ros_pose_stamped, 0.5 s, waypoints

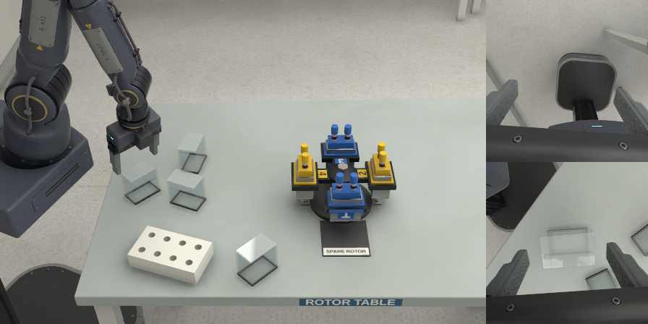R 154 -335 106, 9 21 -97, 93 -37 0, 88. L 434 186 362, 0 0 -100, 0 -100 0, 110. Base. Camera -719 -1106 1015, 67 38 -64, 45 -89 -5
right_pose: {position: {x: 0.1544, y: -0.3347, z: 0.1060}, orientation: {x: -0.823, y: -0.557, z: -0.096, w: 0.063}}
right_gripper: {position: 0.0883}
left_pose: {position: {x: 0.4339, y: 0.1864, z: 0.3622}, orientation: {x: -1.000, y: 0.000, z: 0.001, w: 0.000}}
left_gripper: {position: 0.1100}
base: {forward: 0.0000, left: 0.0000, turn_left: 0.000}

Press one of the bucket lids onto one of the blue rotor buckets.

right_pose: {position: {x: 0.1547, y: -0.3347, z: 0.0526}, orientation: {x: -0.823, y: -0.557, z: -0.096, w: 0.063}}
left_pose: {position: {x: 0.4341, y: 0.1859, z: 0.3622}, orientation: {x: -1.000, y: 0.000, z: 0.001, w: 0.000}}
base: {forward: 0.0001, left: -0.0001, turn_left: 0.000}
